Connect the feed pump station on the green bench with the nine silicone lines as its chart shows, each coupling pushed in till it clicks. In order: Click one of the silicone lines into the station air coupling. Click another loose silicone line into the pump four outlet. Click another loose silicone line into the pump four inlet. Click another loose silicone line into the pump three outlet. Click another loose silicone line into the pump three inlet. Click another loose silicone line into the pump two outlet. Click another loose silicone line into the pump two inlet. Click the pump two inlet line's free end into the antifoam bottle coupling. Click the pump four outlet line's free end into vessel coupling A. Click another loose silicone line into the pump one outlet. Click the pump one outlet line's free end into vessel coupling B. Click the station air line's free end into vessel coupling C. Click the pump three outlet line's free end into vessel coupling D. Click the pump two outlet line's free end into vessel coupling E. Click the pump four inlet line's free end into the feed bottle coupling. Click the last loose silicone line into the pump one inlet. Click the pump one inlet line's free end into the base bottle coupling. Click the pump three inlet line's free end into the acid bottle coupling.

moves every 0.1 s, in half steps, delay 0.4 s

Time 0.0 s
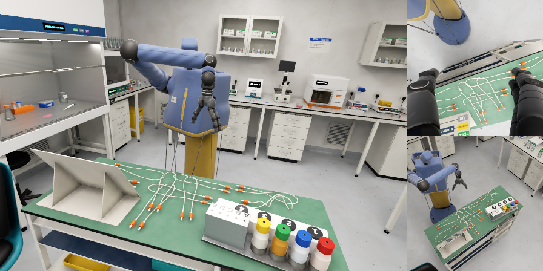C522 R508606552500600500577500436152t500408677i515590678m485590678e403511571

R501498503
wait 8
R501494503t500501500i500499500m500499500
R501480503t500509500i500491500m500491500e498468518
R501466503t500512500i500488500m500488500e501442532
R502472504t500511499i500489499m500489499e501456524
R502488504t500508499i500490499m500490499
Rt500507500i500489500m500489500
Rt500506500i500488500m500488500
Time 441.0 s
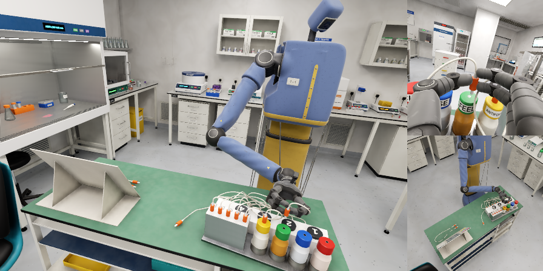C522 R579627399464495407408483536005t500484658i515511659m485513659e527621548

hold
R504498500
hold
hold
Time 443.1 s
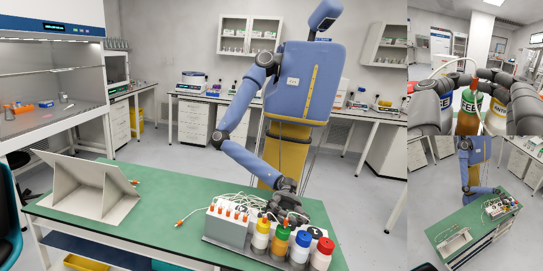C522 R578633395462492408408491539005t500484658i515511659m485513660e533625547

R503496502t500505498i500496499m500494498
R502500501t500503498i500497499m500496498
R503500499
R504502500t500504498
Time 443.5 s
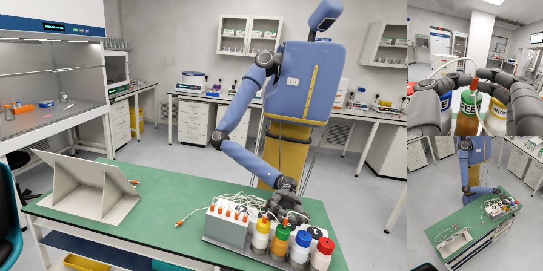C522 R577632395462492408408490539006t500484659i515511660m485513660e532624547

R504504500
R502506501
R502506501
R503508502
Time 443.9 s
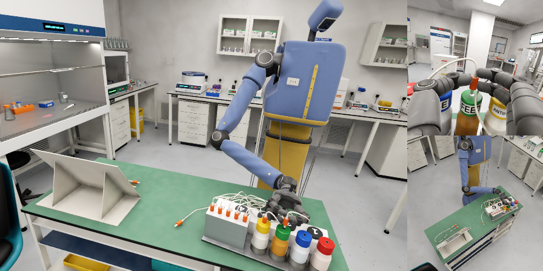C522 R577632395462492408408490539007t500483659i515511660m485514661e533624548

Re498498496
hold
Rt500505497i500496498m500495498
hold
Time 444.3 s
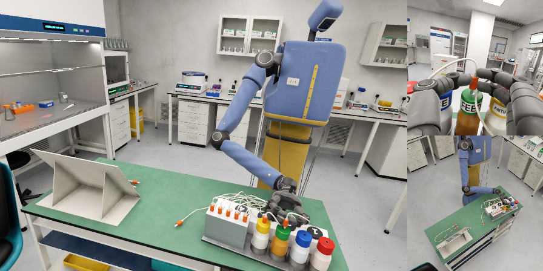C522 R577633395462492408408491539007t500483659i515511660m485514661e533625548

hold
R502506501t500507496i500495497m500494497
R502508501
hold
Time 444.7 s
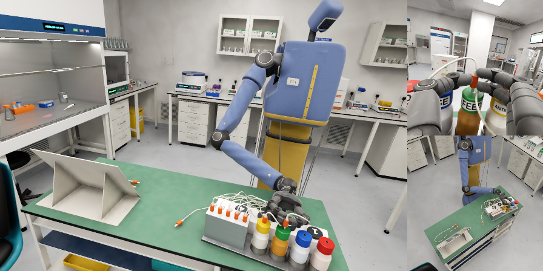C522 R578634395462492408408491539006t500483659i515511661m485513660e533625547

Rt500508496i500493497m500493497
hold
Rt500509495i500493496m500492496
hold
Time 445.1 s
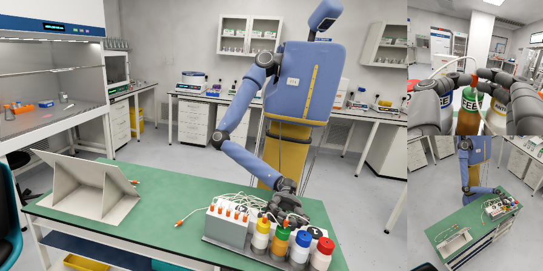C522 R578634395462492408408491539006t500483659i515511661m485513660e533625547

Rt500510494i500492495m500491496
hold
R502490501
R502474501t500511494i500491495m500490495
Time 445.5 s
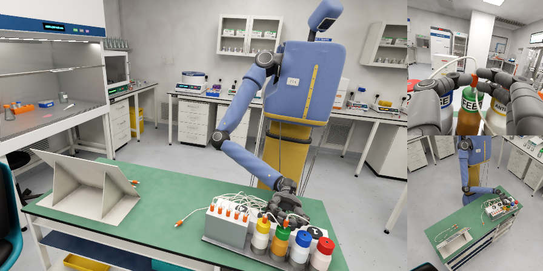C522 R578634395462492408408491539006t500484659i515511661m485513660e533625547

R502470501
R503474502t500512493i500490495m500489495
R503480502
R502488501t500513492i500489494m500488494e494492494
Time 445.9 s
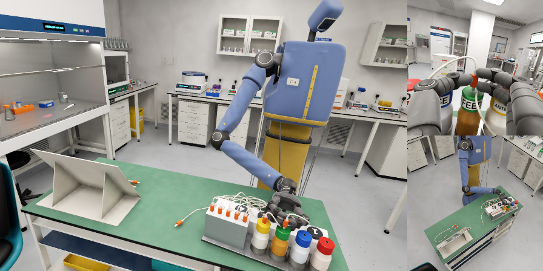C522 R577634395462492408408490539006t500484659i515511661m485513660e533625547

hold
Rt500515491i500489493m500487493
hold
hold
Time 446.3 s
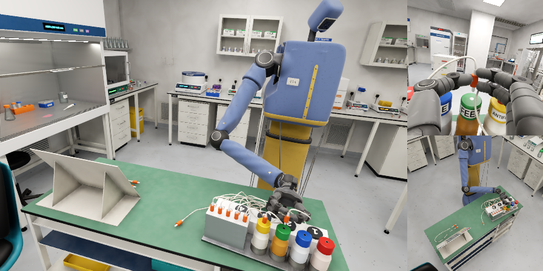C522 R577629395462492408408490539005t500484659i515510661m485513661e532624547

R501496498523498479500t500516490i500487492m500486492
R499494494546498458500e459480512
R497494498545498460500
R499506502525498480500t500517489i500486492m500485492
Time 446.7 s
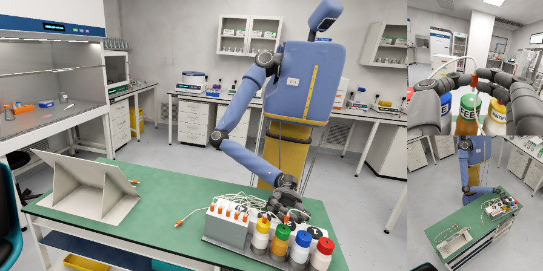C522 R577629395462492408408490539005t500484659i515510661m485513661e531623547

R503518502509498494500
R503516499
R502512501e495498504
R503510502
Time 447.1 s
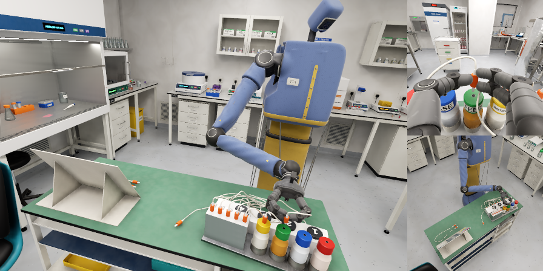C522 R576630394464524410407502538005t500484659i515510661m485513661e527621548

R503508502
R503508502
R503508502
hold
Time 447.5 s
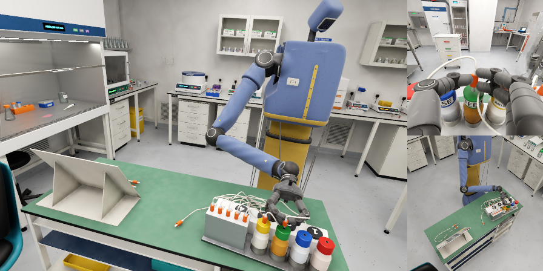C522 R576634394465526410407503537005t500484659i515510661m485513661e526621550

hold
R503508502
hold
hold
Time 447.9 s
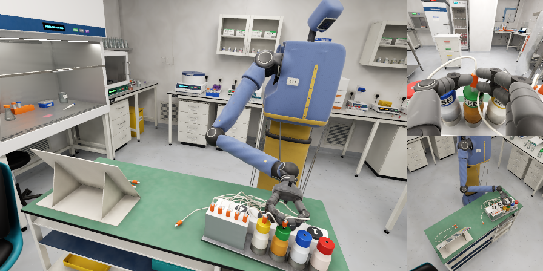C522 R576635394465525410407503537005t500484659i515510661m485513661e526622550

R502498501
R503490499
R503480499
R503476499e494490494
R503480502e493490496
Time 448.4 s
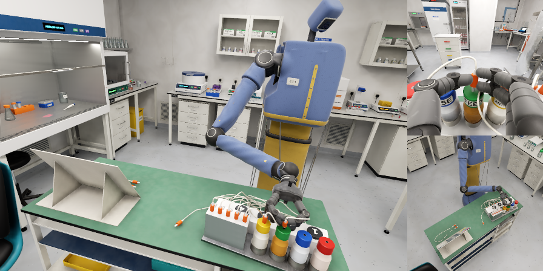C522 R576635394465526410407503537005t500484659i515510661m485513661e526622550

R503486502
hold
R502496501
hold
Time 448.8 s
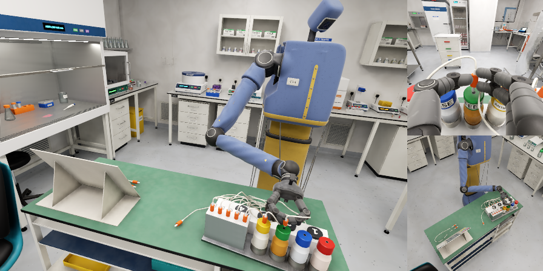C522 R576632393465526410407503537005t500484659i515510661m485513661e526621549

hold
R505504503496500502500
R504510505494500506500
R504512505
R503510502498502503500
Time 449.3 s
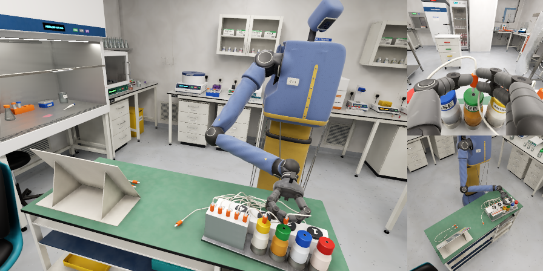C522 R576631393465526410407503537005t500484659i515510661m485513661e525620549

R503510502
R504510500
R504508500e494498501
R503508502
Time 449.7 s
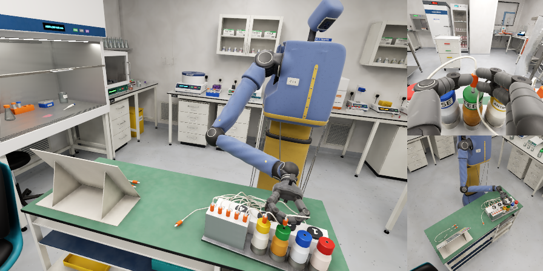C522 R576633394464523409407501537005t500484659i515510661m485513661e526621550

hold
R503508502
hold
hold
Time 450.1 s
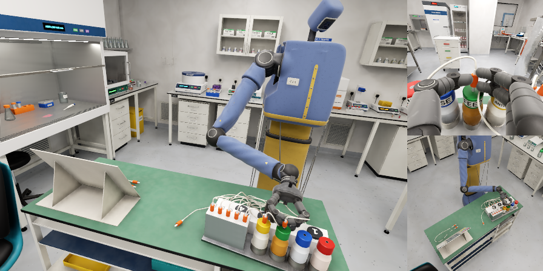C522 R576635394464522409407501537005t500484659i515510661m485513661e527622549

R506498506
R508490510
R506482509
R504476505
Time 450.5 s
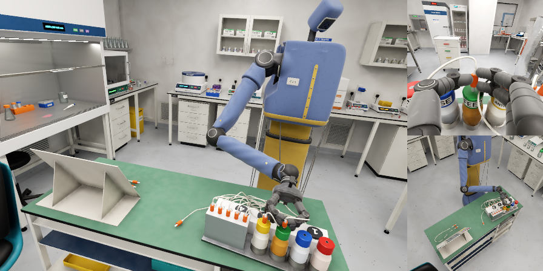C522 R576635394464522409407501537005t500484659i515510661m485513661e527622549

R503480502
R503486502
hold
hold
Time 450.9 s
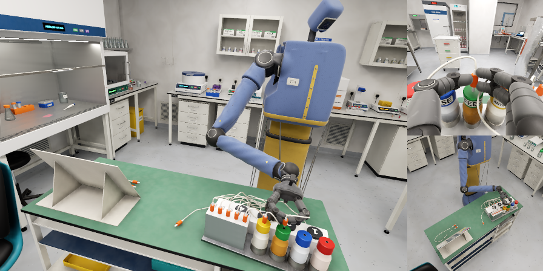C522 R577633395464522409407501537005t500484659i515510661m485513661e527622549

hold
R506482506499498502500e486488500
R508468513501494506500e473482504
R511464526501482520500e444470521
R517470540503468535500e413456542
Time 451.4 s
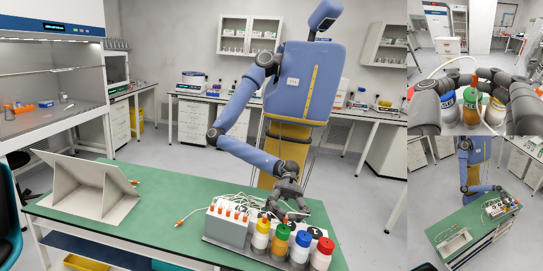C522 R577631395464522409407501537005t500484659i515510661m485513661e527621549

R520474546502458544500e398440551
R524478551502456549500e396430554
R528488552501454550500e402426551
R531492551499454549500e410422547
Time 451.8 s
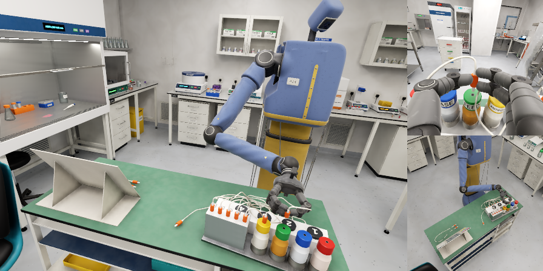C522 R578627396467521408406497534005t500484659i515510661m485513661e521618551

R534496551499454549500e418420542
R535496549496454550500e427420536
R535500549496454550500
R535502549496454550500
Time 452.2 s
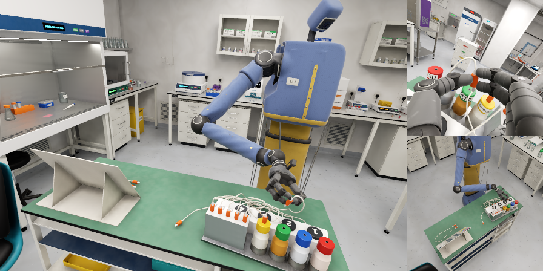C522 R582622406488515402406465506005t500484659i515510661m485513661e501605560

R535502549495454549500
R536504547495454549500e453420510
R537506546495454549500
R537506546493454551500
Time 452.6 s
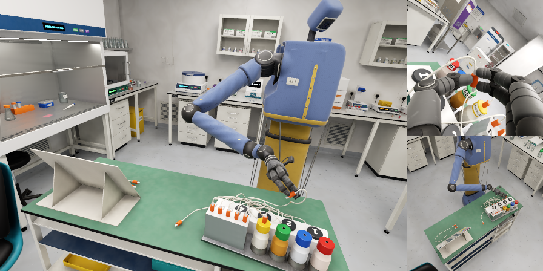C522 R590622418517515403432430478005t500484659i515510661m485513661e487590567

R537508546492454549500
R536510544492452549500e477426485
R537516543493454548500e484428473
R539520539493454548500
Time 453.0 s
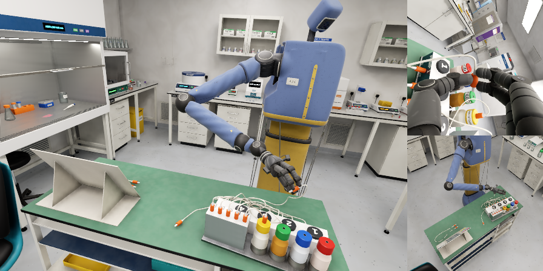C522 R598623428541521411471411465005t500484659i515510661m485513661e478576569

R539526535495452549500
R538532529495452549500
R538538527495452549500
R537540524495452549500e522440419
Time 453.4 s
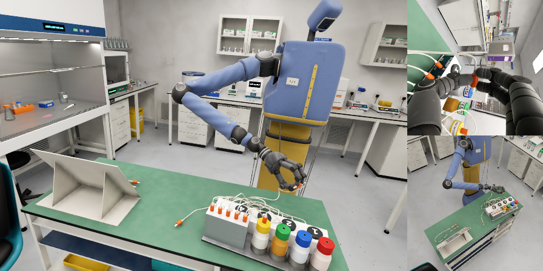C522 R605626438558534426515406469005t500484659i515510661m485513661e474562566

R535540523496454547500e530434410
R535540523497454548500
R537542524497452548500
R539542525499452549500
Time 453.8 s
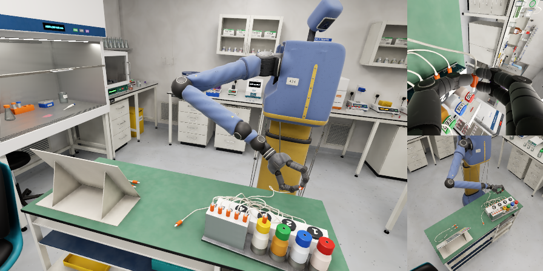C522 R612633444565550442551415484005t500484659i515510661m485513661e476552555

R539542525501452550500
R537542524502454549500
R537544524505454548500e600478391
R537546524506454549500e604522403
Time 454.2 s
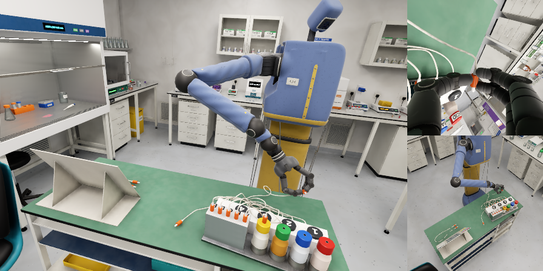C522 R620643450560572464579441513005t500484659i515510661m485513661e484540535

R534548522508454550500e614552409
R530552520508456550500e626560412
R525558514510460547500e635536413
R520562510511466543500
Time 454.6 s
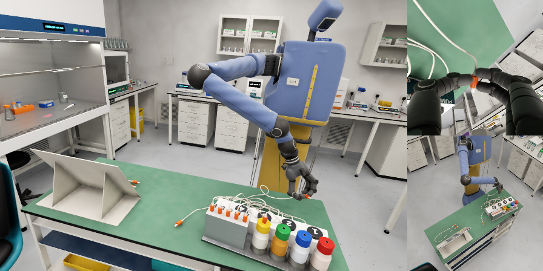C522 R626654456541589482585470543005t500484659i515510661m485513661e501531512

R512552503506480528500e598496444
R506542502e551500473
R500522500e517504492
R501506503
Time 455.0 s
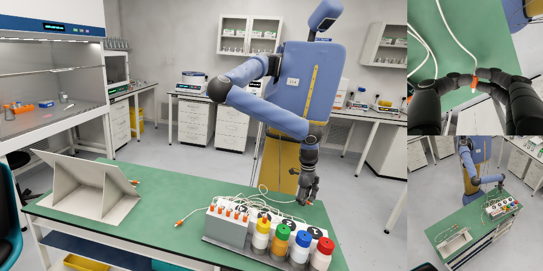C522 R631664460516599495575491566005t500484659i515510661m485513661e525542494

hold
hold
R504498500
hold
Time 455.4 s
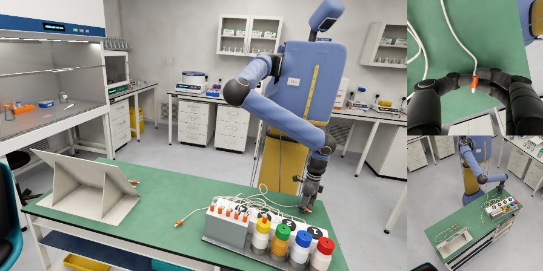C522 R632675460501600500567500574005t500484659i515510661m485513661e538542487

hold
R502500501
hold
hold
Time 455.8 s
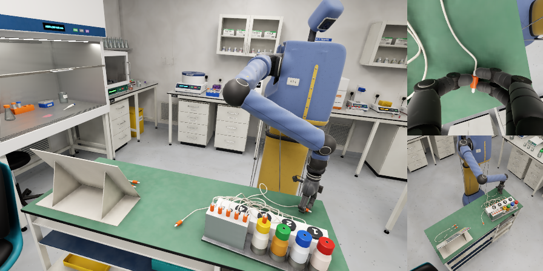C522 R632675460501600500567500574005t500484659i515510661m485513661e539542487

hold
Rt500509495i500493496m500492496
Rt500501500i500499500m500499500
Rt500498500i500502500m500501500
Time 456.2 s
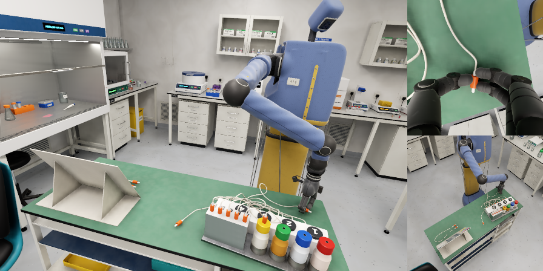C522 R632675460501600500567500574005t500484659i515510661m485513661e539542487

Rt500497500i500503500m500503500
Rt500496499i500504499m500504499
Rt500493499i500511499m500508499
Ri500511499m500508499
Rm500505500
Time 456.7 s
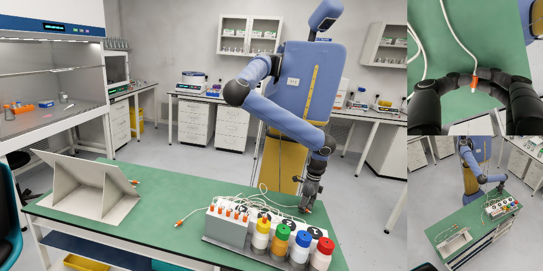C522 R632675460501600500567500574006t500483660i515510662m485514661e539542487

Rt500499500i500504500
Ri500501500
hold
hold
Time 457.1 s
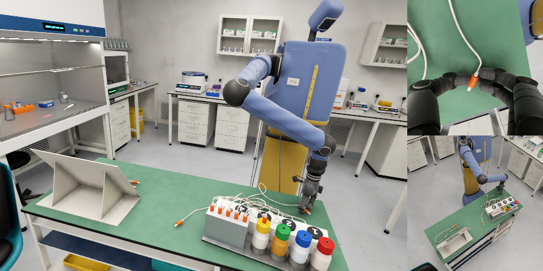C522 R632675460501600500567500574020t500477659i515519660m485520660e539542487

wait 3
R501500503
R500502504
R498502506
R500502504
hold
R503498502
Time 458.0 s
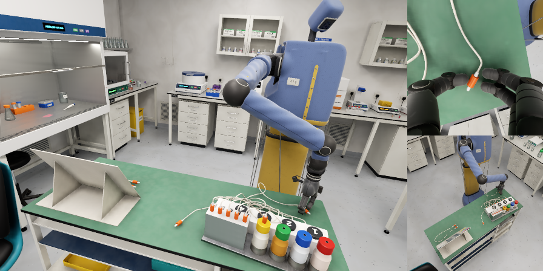C522 R632675460501600500567500574024t500476659i515523660m485522660e538542487

hold
hold
R503500499502512501500
R505504496502524501500
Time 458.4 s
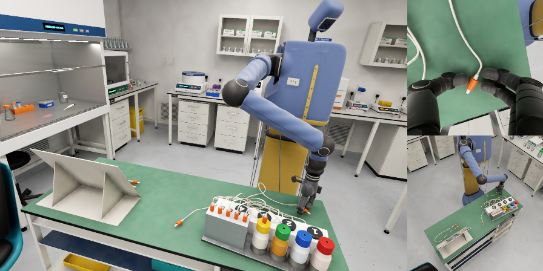C522 R631676461501600500567500574024t500476659i515523660m485522660e538543487

R505506496500530500500
R505506496499528502500
R503504499499516502500
R503504499500506500500
R502504501
